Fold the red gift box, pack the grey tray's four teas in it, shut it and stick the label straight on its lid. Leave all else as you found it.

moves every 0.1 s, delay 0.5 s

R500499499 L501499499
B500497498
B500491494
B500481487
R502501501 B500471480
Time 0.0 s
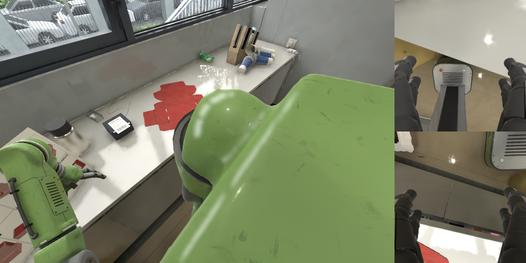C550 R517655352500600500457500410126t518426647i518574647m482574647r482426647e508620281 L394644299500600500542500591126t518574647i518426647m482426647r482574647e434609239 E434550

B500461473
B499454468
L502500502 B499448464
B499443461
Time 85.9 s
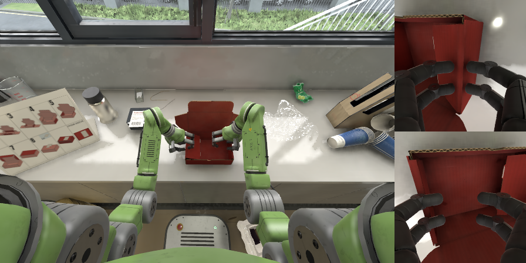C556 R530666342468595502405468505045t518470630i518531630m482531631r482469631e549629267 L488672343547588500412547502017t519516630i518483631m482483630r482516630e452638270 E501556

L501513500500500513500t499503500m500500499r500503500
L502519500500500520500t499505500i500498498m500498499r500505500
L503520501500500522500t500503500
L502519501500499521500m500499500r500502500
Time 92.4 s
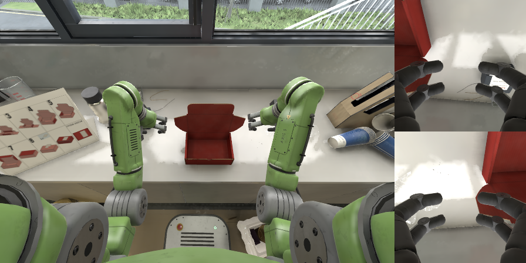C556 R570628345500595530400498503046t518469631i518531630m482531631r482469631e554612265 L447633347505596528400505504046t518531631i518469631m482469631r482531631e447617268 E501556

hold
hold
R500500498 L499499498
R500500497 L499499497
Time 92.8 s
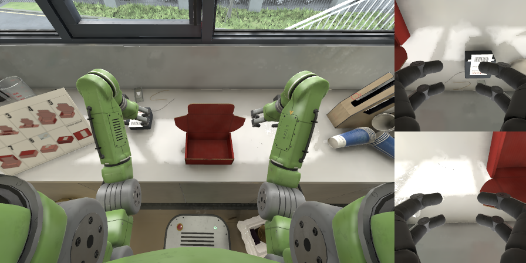C556 R570627346501595531400500504046t518469631i518531630m482531631r482469631e554612266 L436627351501595531400500504046t518531631i518469631m482469631r482531631e445615271 E501556

hold
hold
hold
hold
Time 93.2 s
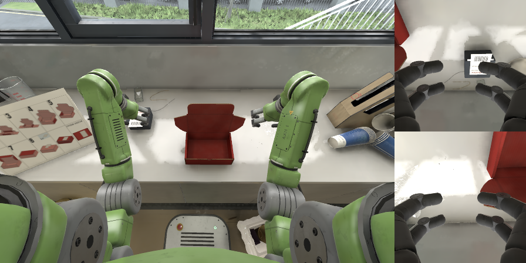C556 R570627346501595531400500504046t518469631i518531630m482531631r482469631e554612265 L436627351500595531400499504046t518531631i518469631m482469631r482531631e445615271 E501556

B498503500
B493508500
B488514500
B484520500
B480525500
B475530500
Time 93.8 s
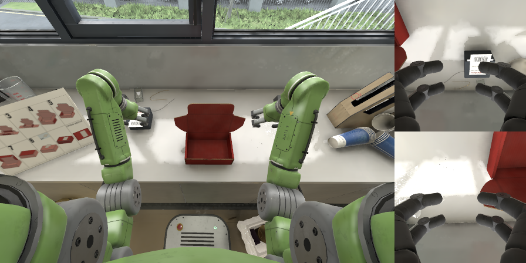C556 R570627345501595531400500504046t518469631i518531630m482531631r482469631e554612265 L436627350500595531400499504046t518531631i518469631m482469631r482531631e445615271 E501556

B471535501
B468539501
B465543500
B461547500
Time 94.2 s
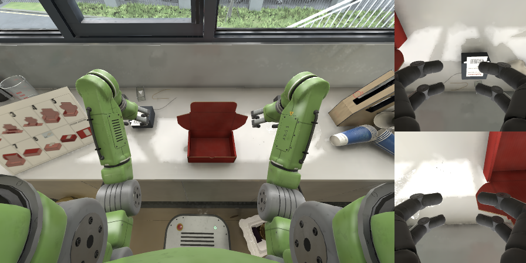C556 R570627345500595531400499504046t518469631i518531630m482531631r482469631e551612263 L435627350500595531400499504046t518531631i518469631m482469631r482531631e443615269 E501556

B458550500
B456553501
B454556500
B453558500
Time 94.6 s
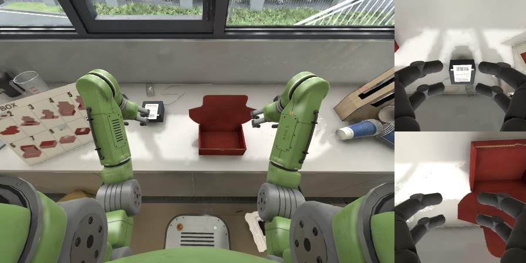C556 R570627345501595531400499504046t518469631i518531630m482531631r482469631e551612263 L435627350500595531400499504046t518531631i518469631m482469631r482531631e442615268 E501556

B451559500
B451559501
B450560501
B451560500
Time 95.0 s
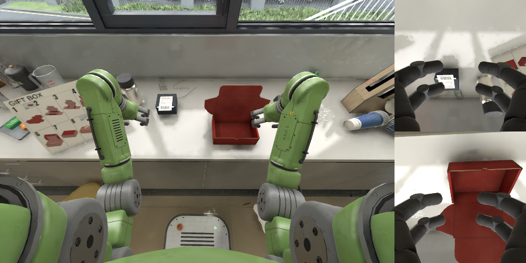C556 R570627345501595531400500504046t518469631i518531630m482531631r482469631e551612263 L436627350500595531400499504046t518531631i518469631m482469631r482531631e442615268 E501556

B452558500
B453557500
B454555500
R501500500 B456553500
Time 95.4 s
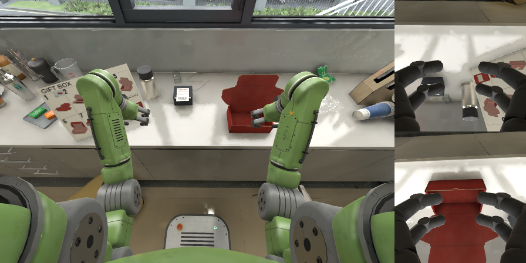C556 R570627345501595531400500504046t518469631i518531630m482531631r482469631e551612262 L436627350500595531400499504046t518531631i518469631m482469631r482531631e442615268 E501556

B459550501
B462547501
B465543500
B468539500
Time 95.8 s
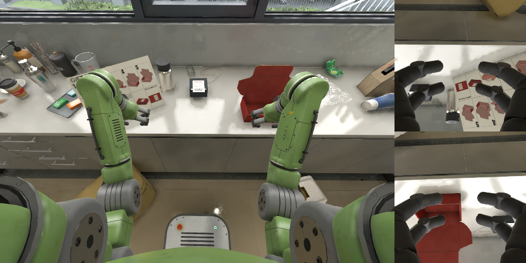C556 R570627345501595531400500504046t518469631i518531630m482531631r482469631e551612263 L436627350500595531400499504046t518531631i518469631m482469631r482531631e442615269 E501556

B472534500
B476529500
B480524500
B485518500
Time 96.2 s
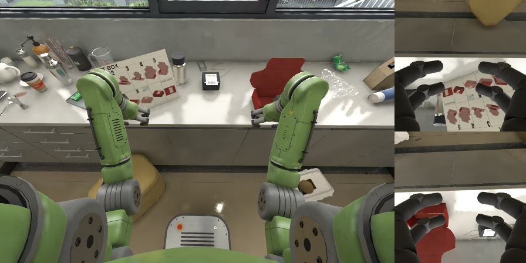C556 R570627346501595531400500504046t518469631i518531630m482531631r482469631e552612264 L436627351501595531400499504046t518531631i518469631m482469631r482531631e444615270 E501556

B489513500
B494507500
B497504500
B497508500
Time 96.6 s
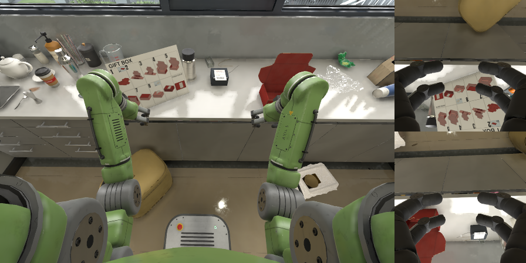C556 R570627346501595531400500504046t518469631i518531630m482531631r482469631e554612265 L436627351501595531400499504046t518531631i518469631m482469631r482531631e445615271 E501556

B492517500
B487528500
B483537499
B479546499
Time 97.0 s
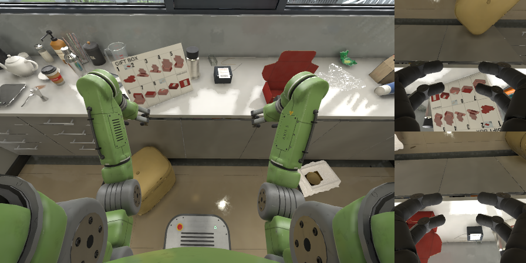C556 R571627346501595531400500504046t518469631i518531630m482531631r482469631e555612266 L436627351501595532400499504046t518531631i518469631m482469631r482531631e446615271 E501556

B476552499
B473558499
B472562498
B471564498
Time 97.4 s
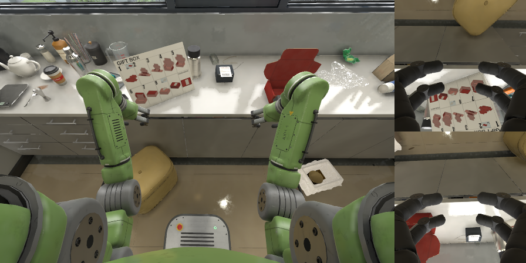C556 R569628345500595531400499504046t518469631i518531630m482531631r482469631e549612263 L434627349500595531400499504046t518531631i518469631m482469631r482531631e440615268 E501556

B470565499
B470565499
B471563499
B474558499
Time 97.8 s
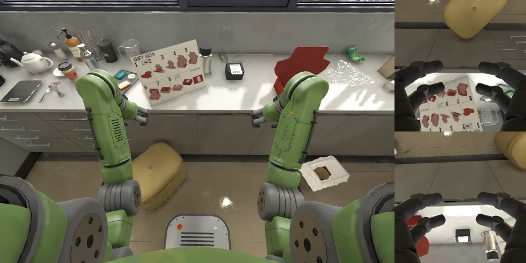C556 R570627345501595531400500504046t518469631i518531630m482531631r482469631e550612264 L435627350500595531400499504046t518531631i518469631m482469631r482531631e442615269 E501556

B475553499
B479545499
B482538499
B487529500
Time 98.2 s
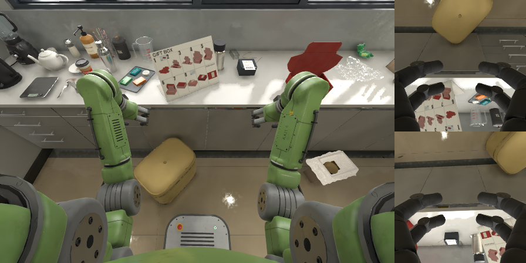C556 R570627345501595531400500504046t518469631i518531630m482531631r482469631e551612264 L436627350500595531400499504046t518531631i518469631m482469631r482531631e442615270 E501556

B491520500
B496510500
B499506500
B501509500
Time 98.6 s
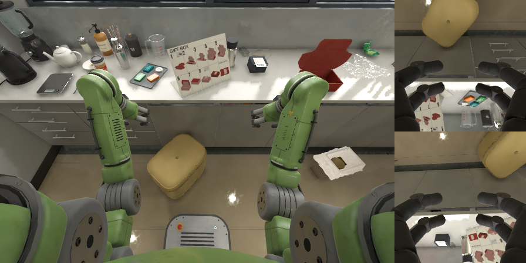C556 R571627346501595531400500504046t518469631i518531630m482531631r482469631e553612265 L436627351501595531400500504046t518531631i518469631m482469631r482531631e445615271 E501556

B501518500
B501527500
B501536500
B502544500
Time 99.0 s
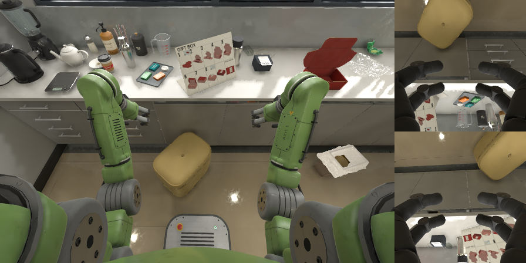C556 R571627346501595531400500504046t518469631i518531630m482531631r482469631e555612266 L436627351501595532400500504046t518531631i518469631m482469631r482531631e446615272 E501556

B503550500
B503556500
B503560500
B503564500
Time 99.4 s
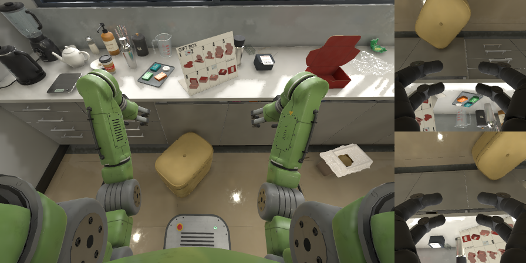C556 R569628345500595531400499503046t518469631i518531630m482531631r482469631e549612265 L434627350500595531400499504046t518531631i518469631m482469631r482531631e441615271 E501556

B503566500
B503568500
B503568500
B503567500
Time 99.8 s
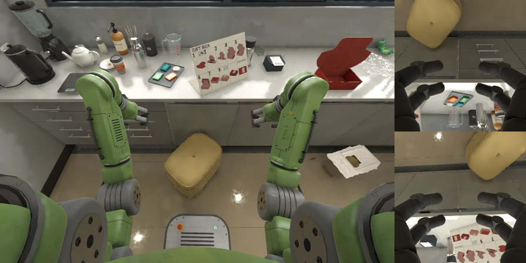C556 R570627345501595531400499504046t518469631i518531630m482531631r482469631e550612266 L435627350500595531400499504046t518531631i518469631m482469631r482531631e442615271 E501556

B503565500
B503562500
B503558500
B503552500
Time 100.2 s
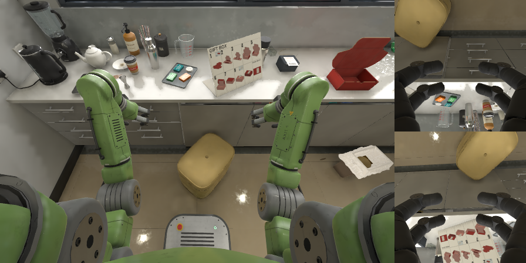C556 R570627345501595531400500504046t518469631i518531630m482531631r482469631e551612265 L436627350500595531400499504046t518531631i518469631m482469631r482531631e442615271 E501556

B503546500
B502539500
B501531500
B501523500
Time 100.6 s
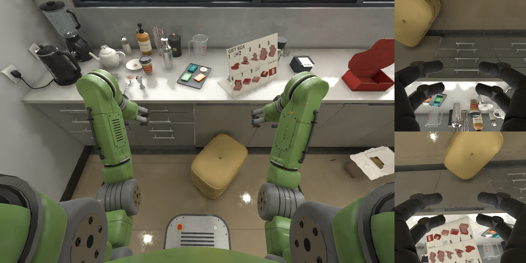C556 R570627345501595531400500504046t518469631i518531630m482531631r482469631e552612265 L436627350501595531400499504046t518531631i518469631m482469631r482531631e443615271 E501556

B501514500
hold
hold
hold
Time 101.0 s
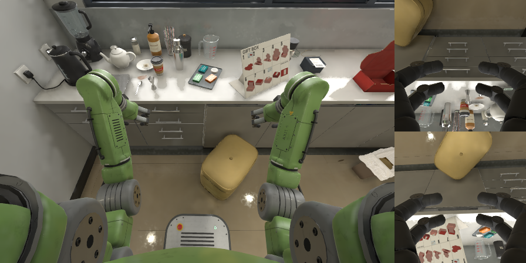C556 R571627345501595531400500504046t518469631i518531630m482531631r482469631e554612265 L436627350501595531400500504046t518531631i518469631m482469631r482531631e445615271 E501556

hold
hold
hold
hold
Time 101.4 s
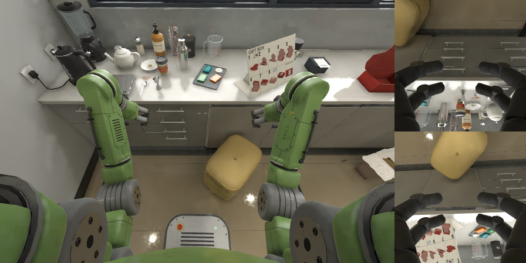C556 R571627345501595531400500504046t518469631i518531630m482531631r482469631e555612265 L436627350501595531400500504046t518531631i518469631m482469631r482531631e446615271 E501556

B504505500
B512514499
B520525499
B527534499
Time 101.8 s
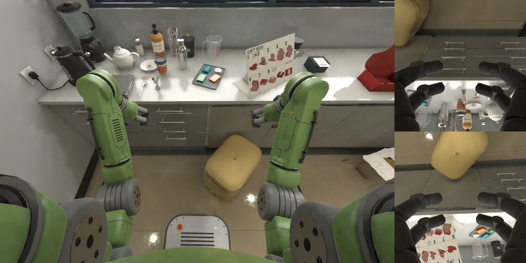C556 R570627345501595531400500504046t518469631i518531630m482531631r482469631e554612265 L435627350500595531400499504046t518531631i518469631m482469631r482531631e445615271 E501556

B533542499
B538548498
B541551498
B543553498
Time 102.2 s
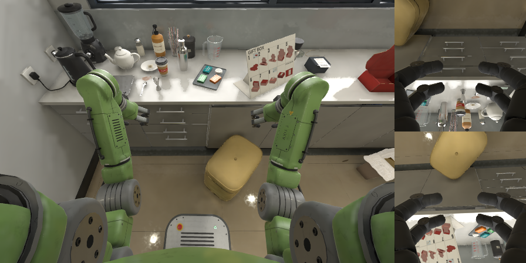C556 R569627346500595531400499503046t518469631i518531630m482531631r482469631e550612269 L435626351500595532400499504046t518531631i518469631m482469631r482531631e442615274 E501556

B543553498
B542552497
B539548498
B534542498
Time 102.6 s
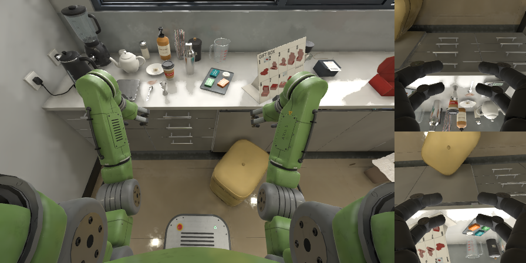C556 R570627345501595531400500503046t518469631i518531630m482531631r482469631e551612268 L435627350500595531400499504046t518531631i518469631m482469631r482531631e443615273 E501556

B527534499
B521526499
B513517499
B506507500
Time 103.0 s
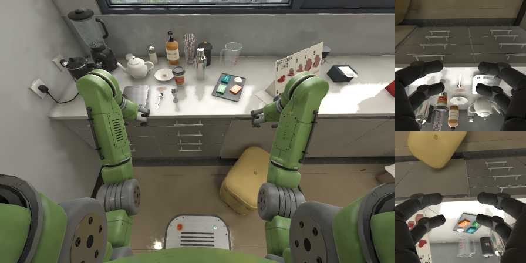C556 R570627345501595531400500504046t518469631i518531630m482531631r482469631e552612267 L436627350500595531400499504046t518531631i518469631m482469631r482531631e443615273 E501556

B505501500
B511500499
B520501498
B528502498
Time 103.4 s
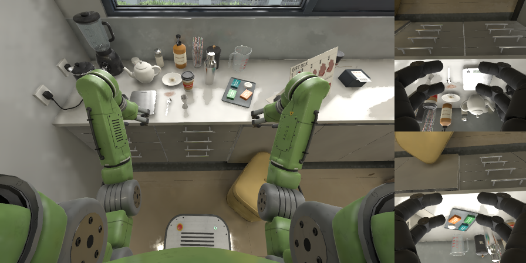C556 R571627344501595531400500504046t518469631i518531630m482531631r482469631e555612264 L436627349501595531400500504046t518531631i518469631m482469631r482531631e446615270 E501556

B536502497
B543502497
B549502496
B553503496
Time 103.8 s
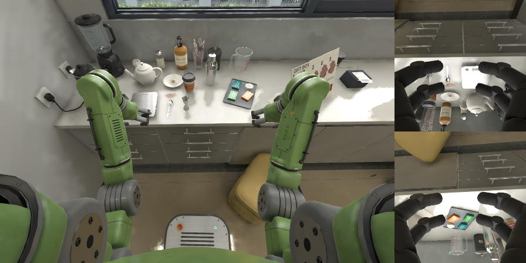C556 R570627346501595531400499504046t518469631i518531630m482531631r482469631e553612269 L436626351500595532400499504046t518531631i518469631m482469631r482531631e444615274 E501556

B556503495
B559503495
B560503495
B560503496
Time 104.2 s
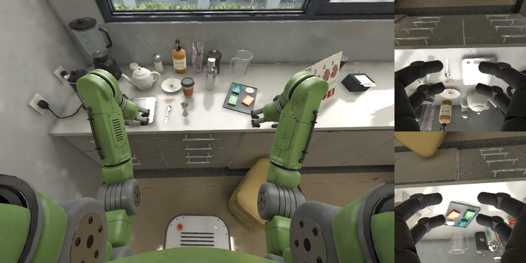C556 R570627346501595531400500504046t518469631i518531630m482531631r482469631e554612268 L436627351501595531400499504046t518531631i518469631m482469631r482531631e446615274 E501556

B560503496
B558502495
B554502495
B550502496
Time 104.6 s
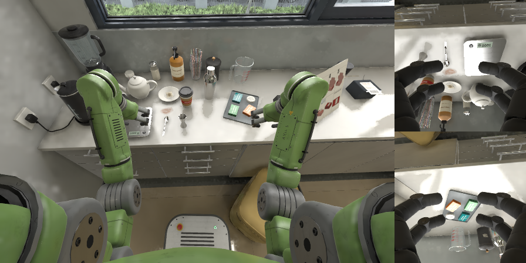C556 R570627346501595531400500504046t518469631i518531630m482531631r482469631e554612269 L436627351500595531400499504046t518531631i518469631m482469631r482531631e445615274 E501556

B545503497
B539502497
B531502497
B524501498
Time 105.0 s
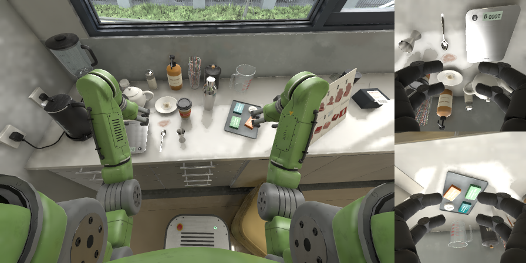C556 R570627345501595531400500504046t518469631i518531630m482531631r482469631e554612267 L436627350500595531400499504046t518531631i518469631m482469631r482531631e445615273 E501556

B515501499
B508500500
hold
hold
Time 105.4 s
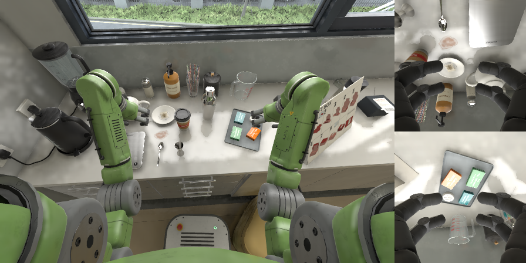C556 R570627345501595531400500504046t518469631i518531630m482531631r482469631e554612265 L436627350500595531400499504046t518531631i518469631m482469631r482531631e445615271 E501556

hold
hold
hold
Lt500501501i500499501m500499501r500501501
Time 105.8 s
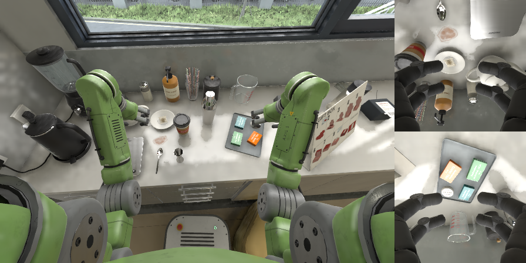C556 R570627344501595531400500504046t518469631i518531630m482531631r482469631e554612264 L436627349500595531400499504046t518531631i518469631m482469631r482531631e445615269 E501556

Lt500507508i500491508m500492508r500508508
Lt500519514i500477515m500477515r500523515
Lt500534514i500466514m500465514r500534514
Lt500531508i500471508m500471508r500529508
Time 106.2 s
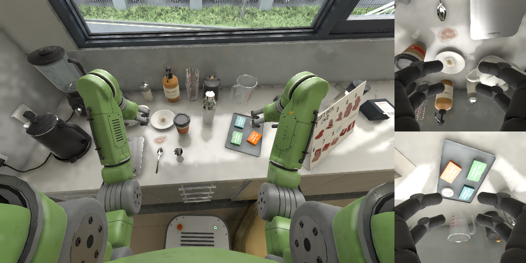C556 R570627345501595531400500504046t518469631i518531630m482531631r482469631e554612266 L436627350500595531400499504046t518531631i518469631m482469631r482531631e445615271 E501556

Lt500521502i500480502m500480502r500520502
Lt500510499m500491500r500509500
hold
Li500499500
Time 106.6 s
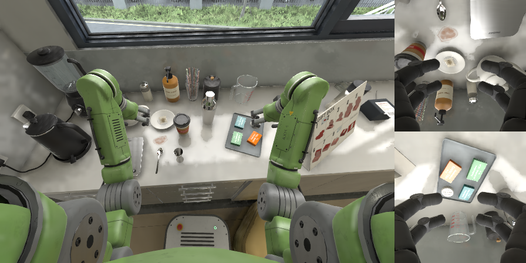C556 R570627345501595531400500504046t518469631i518531630m482531631r482469631e554612265 L436627350500595531400499504076t518545642i518453643m482453643r482547643e445615271 E501556

hold
Rt500497503i500503504m500503503r500497503
Rt500488511i500514512m500514512r500486512
Rt500474516i500529516m500529516r500471516
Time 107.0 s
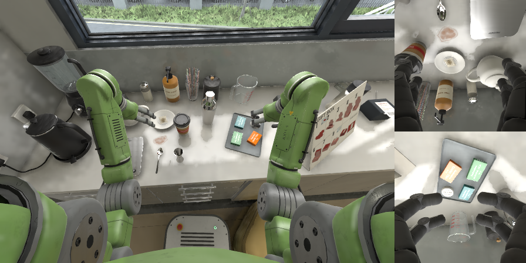C556 R570627345501595531400500504046t518469631i518531630m482531631r482469631e554612265 L436627350500595531400499504126t518573647i518427647m482426647r482574647e445615271 E501556

Rt500467513i500536512m500536512r500464512
Rt500471505i500524505m500524505r500476505
Rt500483500i500515500m500514500r500485500
hold
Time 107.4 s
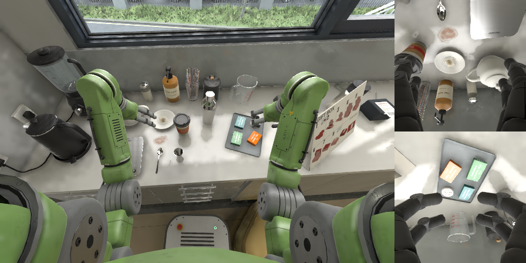C556 R570627345501595531400500504050t518467632i518533633m482533633r482467633e554612265 L436627350500595531400499504126t518574647i518426647m482426647r482574647e445615271 E501556

hold
hold
R500502499 L500502499
R500509499e500509500 L500509499e500509500
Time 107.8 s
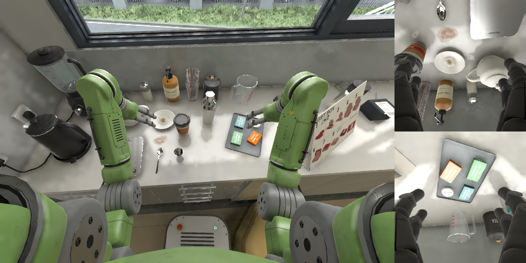C556 R570627345501595531400500504123t519430648i518570647m482570647r482430647e554612265 L436627350500595531400499504126t518574647i518426647m482426647r482574647e445615271 E501556

R500517499e500517500 L500517499e500517500
R500524499e500524500 L500525499e500524500
R500525499e500526500 L500525499e500526500
R500524499e500525500 L500524499e500525501
R500522499e500523501 L500522499e500523501
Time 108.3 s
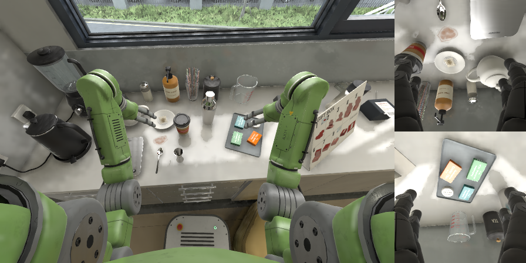C556 R570628345501595531400500504126t519426647i518575646m482574647r482426647e554613265 L436627350500595531400499504126t518574647i518426647m482426647r482574647e445616271 E501556

R500522499e500523501 L500522499e500523501
R500523499e500523501 L500522499e500523501
R500522499e500523500 L500522499e500523501
R499518499e500520501 L500518499e500520501
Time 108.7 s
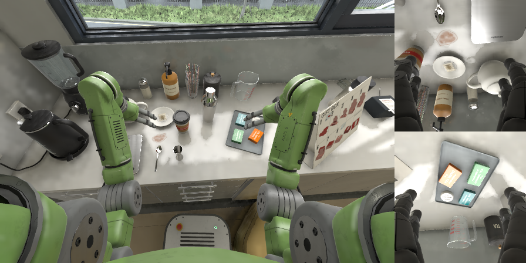C556 R570629345501595531400500504126t519426647i518575647m482574647r482426647e554615265 L436629350500595531400499504126t518574647i518426647m482426647r482574647e445617270 E501556

R500510499e501514502 L500511499e499513502
R500503499e500505501
Re501501501 Le499501501
hold
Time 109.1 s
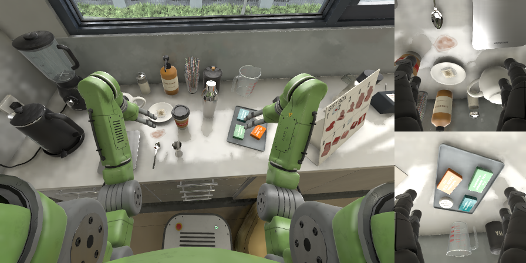C556 R570629345501595531400500504126t519426647i518575647m482574647r482426647e554615265 L436628350500595531400499504126t518574647i518426647m482426647r482574647e445617271 E501556

hold
hold
E492500
E469500
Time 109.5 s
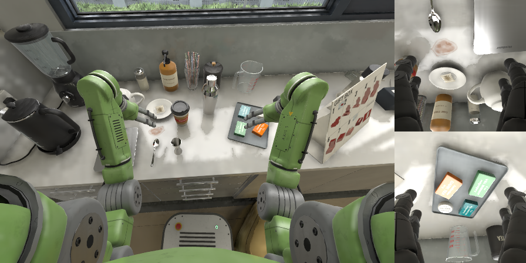C556 R570628345501595531400500504126t519426647i518575647m482574647r482426647e554613265 L436628350500595531400499504126t518574647i518426647m482426647r482574647e445616271 E501556

E441500
E421500
E423500
E446500
hold
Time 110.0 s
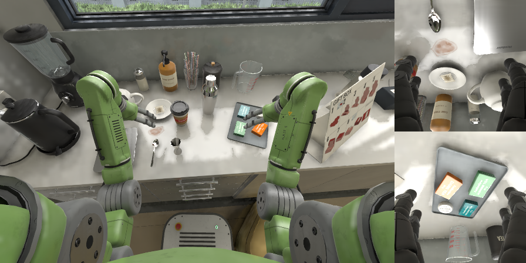C556 R567628347500595531400500501126t519426647i518575647m482574647r482426647e553613267 L432628348499595531400499501126t518574647i518426647m482426647r482574647e444616269 E499556

hold
hold
hold
hold
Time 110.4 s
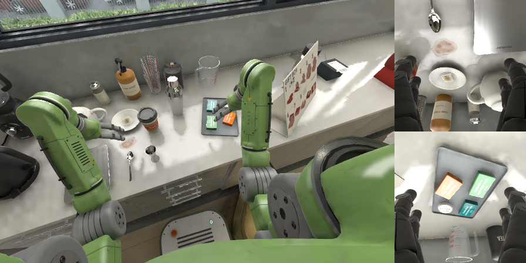C556 R530628363491595529404500471126t519426647i518575647m482574647r482426647e540613282 L401628324490595530404499471126t518574647i518426647m482426647r482574647e435616252 E482556

hold
R501502502499504500500t500502500i500497500m500497500r500503500
R501504505498507500500t500508500i500491500m500492500r500509500
R501505506498509500500t500511500i500488500m500489500r500512500
R502504506498509500500t500510499i500489499m500489499r500510499
R502504506498509500500t500508499i500489499m500489499r500510499
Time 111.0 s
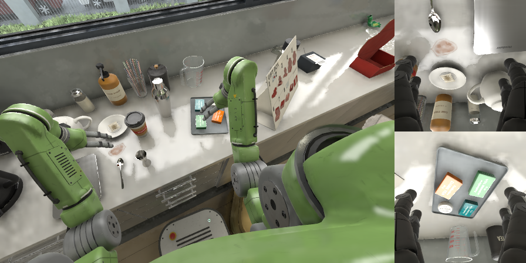C556 R525628364490595529406500467126t519426647i518575647m482574647r482426647e538613283 L397628320489595529405499467126t518574647i518426647m482426647r482574647e435616249 E480556

R502504507498509500500t500506500i500488500m500489500r500511500
R502505507498509500500t500505500i500487500m500488500r500512500
R502505506498509500500t500506500i500487500m500487500r500512500
R502504506498509500500t500507500i500488500m500488500r500512500
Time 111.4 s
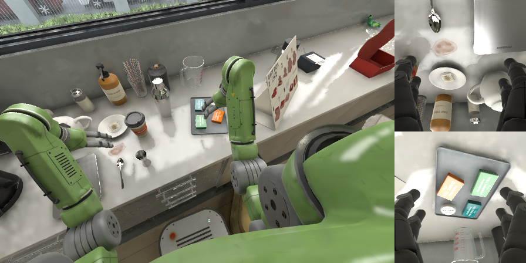C556 R525630366492596527403499477112t519436647i518564647m482564647r482436647e538613286 L397628320489595529405499467126t518574647i518426647m482426647r482574647e435616249 E480556

R502505506498509499500t500508500i500495500m500495500r500511500
R501505507498509500500t500509500i500495500m500495500r500505500
R501504507498509500500t500509500i500496500m500496500r500504500
R502504506497509500500t500509500
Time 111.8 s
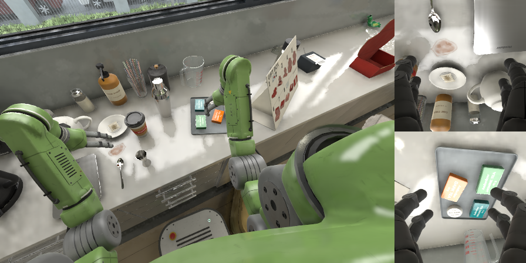C556 R526632369496597525401498489089t519444647i518549646m482550647r482450647e537613290 L397628320489595529405499467126t518574647i518426647m482426647r482574647e435616249 E480556

R502505506497509500500t500507499i500485498m500485498r500515498
R502505506498509500500t500501500i500499500m500499500r500501500
R502504507498509500500t500501500
R501504506498509500500
